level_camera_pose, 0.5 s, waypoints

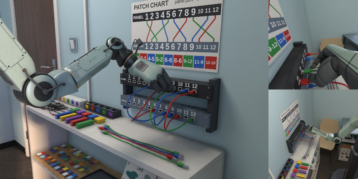R 129 182 893, 59 73 34, 50 0 -87, 8, tips 18 39 148, 21 78 150, 8 54 76, -14 51 67. Base. Camera 411, 0 20 98, 100 0 0
R532545473559573534550500413008t500500500i500500500m500500500r500500500 B500500500

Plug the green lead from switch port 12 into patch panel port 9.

R532546473560572535550501413010t501499501i500499500m499499514r501497513
